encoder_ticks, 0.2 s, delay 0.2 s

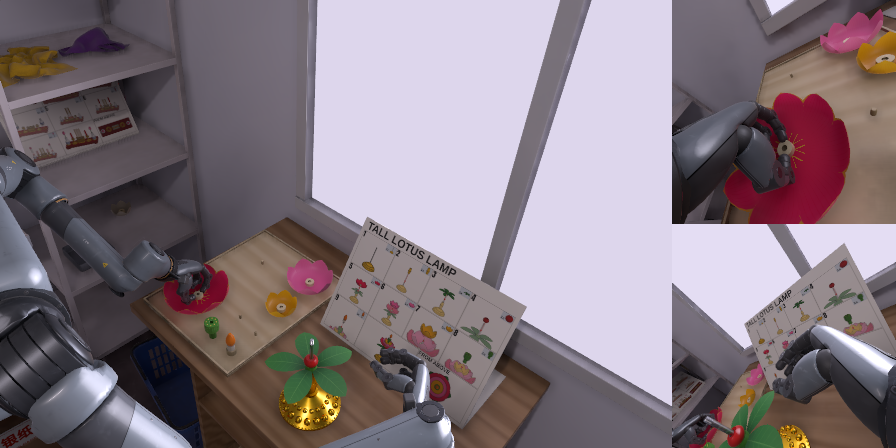R joints 20 36 11 65 108 -76 -2, 604 -316 186, -10 96 -24, 99 10 0, 12, tips 17 32 123, 25 61 124, 6 61 124, -13 40 67. L joints 29 66 -81 115 1 -64 122, 474 220 19, 7 -12 -99, -88 -48 0, 8, tips 17 -28 107, 25 -61 109, 6 -44 69, -13 -40 61. Torso joints 761. Base. Camera 66 -761 1034, 53 60 -60, 77 -64 5
2273,2461,2168,2790,3276,1184,2028,12,17,32,123,25,61,124,6,61,124,-13,40,67,2382,2795,1127,3362,2055,1321,3431,8,17,-28,107,25,-61,109,6,-44,69,-13,-40,61,761,0,0,2048

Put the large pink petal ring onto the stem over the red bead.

2273,2461,2168,2789,3276,1184,2028,12,17,32,123,24,61,125,6,61,125,-13,40,66,2393,2841,1154,3436,2095,1290,3406,5,18,-29,106,25,-58,107,6,-44,66,-13,-41,59,761,0,0,2048
